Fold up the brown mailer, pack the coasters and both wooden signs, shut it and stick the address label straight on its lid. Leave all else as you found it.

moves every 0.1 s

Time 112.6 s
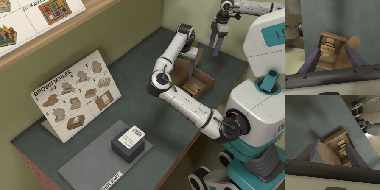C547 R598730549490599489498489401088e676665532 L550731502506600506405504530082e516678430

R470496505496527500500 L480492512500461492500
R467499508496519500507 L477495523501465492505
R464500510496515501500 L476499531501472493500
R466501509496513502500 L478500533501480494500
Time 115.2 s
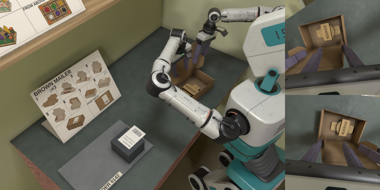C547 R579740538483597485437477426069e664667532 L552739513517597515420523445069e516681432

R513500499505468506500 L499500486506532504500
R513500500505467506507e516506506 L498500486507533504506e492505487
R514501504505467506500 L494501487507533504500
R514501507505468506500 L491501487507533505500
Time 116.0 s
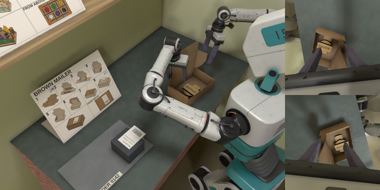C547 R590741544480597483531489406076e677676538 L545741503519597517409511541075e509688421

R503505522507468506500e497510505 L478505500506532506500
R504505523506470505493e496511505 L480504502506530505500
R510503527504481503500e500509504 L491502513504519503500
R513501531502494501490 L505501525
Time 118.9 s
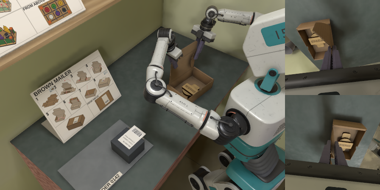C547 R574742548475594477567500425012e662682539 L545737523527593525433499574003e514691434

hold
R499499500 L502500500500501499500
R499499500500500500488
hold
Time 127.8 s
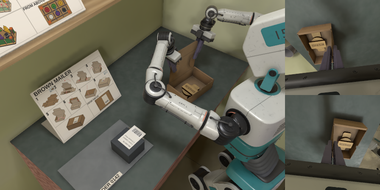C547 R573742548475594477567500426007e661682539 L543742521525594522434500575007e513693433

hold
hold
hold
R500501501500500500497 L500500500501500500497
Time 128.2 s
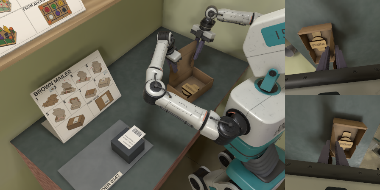C547 R573742548475594477567500426018e661682539 L544742521526594522434500575018e513693433

hold
hold
R504500500501500500516 L499501496499499501516
R512501500502500498500 L498502488498499502500
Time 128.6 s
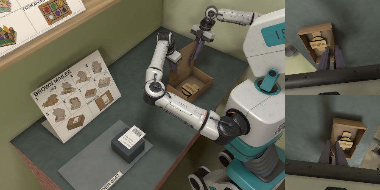C547 R573742548475594477567500426015e662682539 L544742521525594523433500575015e513692433

R518501503503501497527 L495502483497500503527
R518501506503501497500 L491500482497500503500
R517500510502500497500 L488499484497500503500
R516500511502500497500 L487500486497500502500
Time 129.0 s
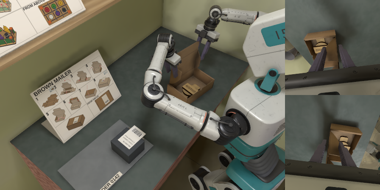C547 R581742550479596481567500426042e667681539 L540742513521596519433500574042e511692428

R515495515501500498508 L484495487498500502508
R516486518 L480486486
R517479520500500500508e505492497 L477479485500500500508e496489486
R518476521 L476476485
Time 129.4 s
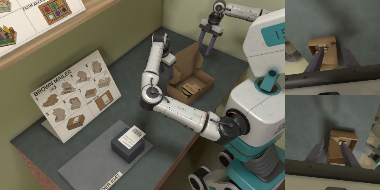C547 R588737558480596482567500425058e670679539 L532737507519597518433500574058e509689423

R514481517 L482481489
R506492508 L492492495
hold
hold
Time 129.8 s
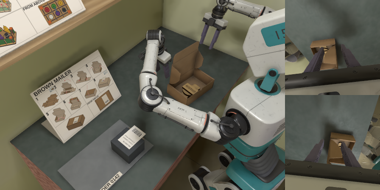C547 R592732562480596482567500425058e670678539 L527732504520596518433500574058e509688420

R500500500 L500500500
R497489500503501501505 L500511505502500498480
R490469500506502505500 L499530513506500493500
R485454499509503507510 L499544517510501489460
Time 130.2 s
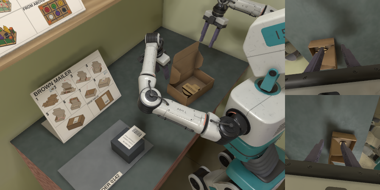C547 R590726562477596487565505425058e671675537 L527738507524595521433500574058e507692419

R484451498509503508500 L499548518511501488500
R479459492508503507500 L501546519510500488460
R470472485506502505500 L503543519509499489479
R462484478503501503500e477486488 L507538517507500492500
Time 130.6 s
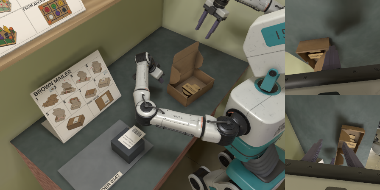C547 R582709560468595499561520423068e669668533 L527756514539586533434501575000e505707417

R459492474502501502500 L512530515504500497500
R459496472 L518524514502500499500
R459498471501500502500 L520521513
R458498471501500502504 L515516509
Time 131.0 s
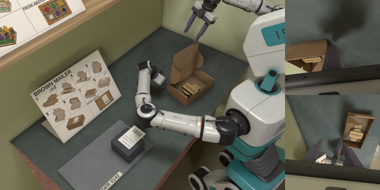C547 R562706546465594502560524424068e656664527 L534770521543582538434500575000e506714421

R459498472 L508507504
R459498472501501501500
R459498471
R468498478501500501500
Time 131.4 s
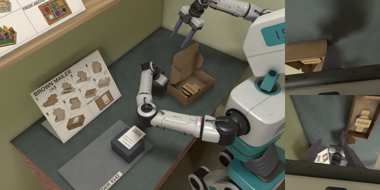C547 R544705534464593503559525423072e639664518 L536772522543582538434500575000e506714422

R485499490
hold
hold
R500500500500500501500
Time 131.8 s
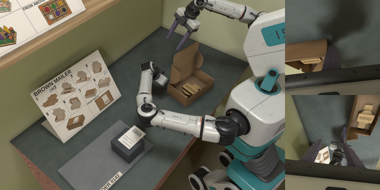C547 R540705531464593504559526424072e635665515 L536772522543582538434500575000e506714422

R500500500
hold
hold
hold
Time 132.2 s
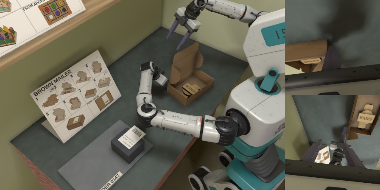C547 R540705531463593504559527424072e636665516 L536772522543582538434500575000e506714422

R501508500 L502501498
R502516499500501500500 L504501496
R505515497e510498506 L503501497
R507510493
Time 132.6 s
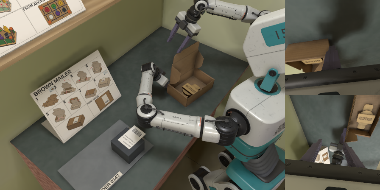C547 R541709530463593504558527423072e639665518 L537772521543582538434500575000e506714420

R509507490
R510510489
R510512489500499499500
R510515489499499498500
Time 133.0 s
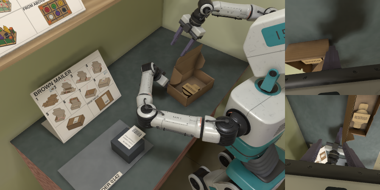C547 R546711525463593503558526423072e644662520 L537772521543582538434500575000e506714420

R508520491499499497500
R506523493499499497500
R505526495499499497500
R503529496499499497500
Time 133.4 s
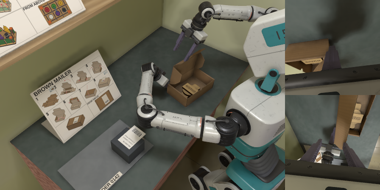C547 R549716521466594499560521423073e646663522 L537772521543582538434500575000e506715421

R502528498499499498500
R503523496498498498500
R504523495497498497500
R505524493496498497500
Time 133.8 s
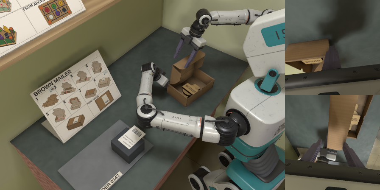C547 R551727518471596494562514423073e646667525 L537772521543582538434500575000e506715421

R508523490496498496500
R510521488496498496500e501504503
R510521489497499496500
R509522489497499496500
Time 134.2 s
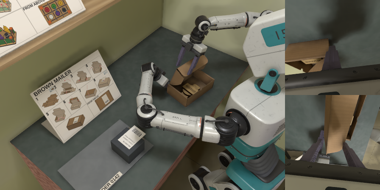C547 R555736513477596487565506424072e646670527 L537772521543582538434500575000e506715421

R509523490496498496500
R508521491496498497500
R505514495
hold
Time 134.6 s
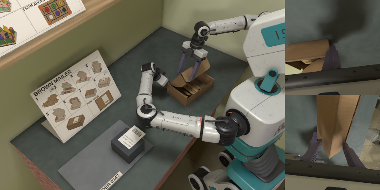C547 R558742510480596482566500425073e646673529 L537772521543582538434500575000e506715420

hold
hold
R501510499
R503519497
R503523497
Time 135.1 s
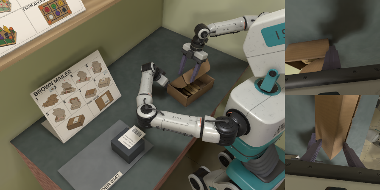C547 R559746509480596482566500425073e646674530 L537772521543582538434500575000e506715420

R502522499
R501519499504501503500
R501516499507502506500
R501515498507503505500
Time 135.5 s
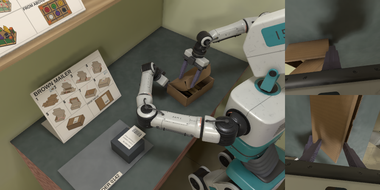C547 R560753508476596488565507424076e649674531 L537772521543582538434500575000e506715421

R501515497505502504500
R501515497502501502500
R502515497500501500500
R502515497e496502500
